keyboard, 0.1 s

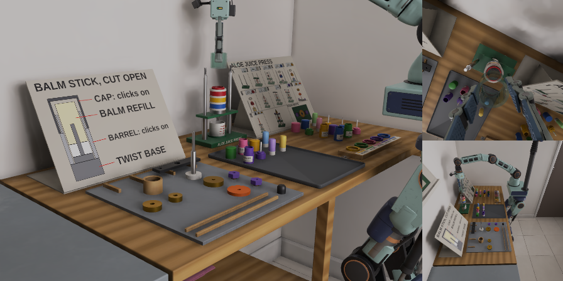R 28 139 1636, -1 100 0, 3 0 100, 53. Base. Camera 441, 0 26 97, 100 -1 0

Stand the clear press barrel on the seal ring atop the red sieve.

> f13 x6
